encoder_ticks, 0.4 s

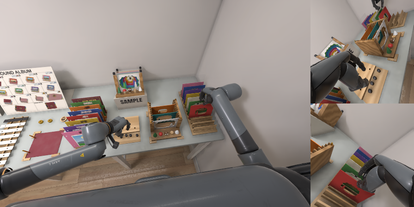R joints -5 29 -3 108 23 -65 10, 521 -364 165, -3 0 -100, 100 1 -3, 13, tips 17 32 123, 25 62 125, 6 61 124, -13 40 67. L joints 15 65 -66 126 8 -42 51, 406 121 138, 0 -1 -100, -82 57 0, 12, tips 17 -26 123, 25 -67 124, 6 -43 74, -13 -40 66. Torso joints 832. Base. Head -8 55. Camera 121 -11 776, 57 -8 -82, -14 -99 0
1995,2379,2019,3278,2315,1307,2157,13,17,32,123,25,62,125,6,61,124,-13,40,67,2220,2786,1292,3484,2144,1571,2628,12,17,-26,123,25,-67,124,6,-43,74,-13,-40,66,832,0,0,2048,1958,2674

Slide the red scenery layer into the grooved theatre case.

1971,2368,2017,3238,2309,1386,2133,13,17,32,123,24,62,125,6,61,124,-13,41,66,2220,2786,1292,3484,2144,1569,2628,12,17,-26,123,25,-67,124,6,-43,75,-13,-40,66,832,0,0,2048,1958,2673
